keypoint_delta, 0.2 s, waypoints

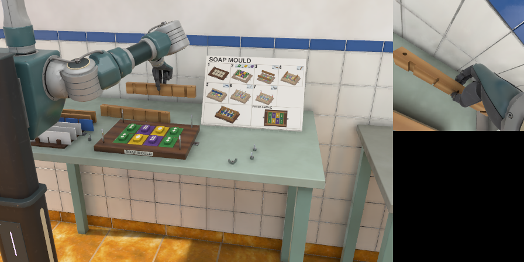R -167 543 1675, 0 100 0, 28 0 96, 19, tips 15 29 124, 24 62 126, 6 62 125, -10 41 58, -21 40 53. Base. Camera 669, 0 42 91, 100 1 0

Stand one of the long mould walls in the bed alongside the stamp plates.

R500470446505501513495501485t502516495i499491497m500492497r500501499l500501499 B500500500
